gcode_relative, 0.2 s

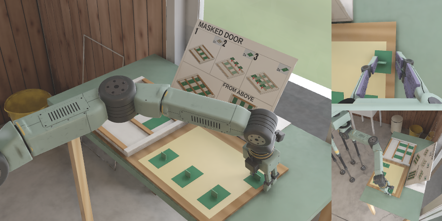R 906 -212 30, 30 17 -94, 23 -97 -10, 46. Camera 272 -822 854, 39 72 -58, 88 -48 -1

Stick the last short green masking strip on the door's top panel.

G91 G1 X4.7 Y-23.0 Z2.5 A4.6 B0.7 C0.4 S37.5
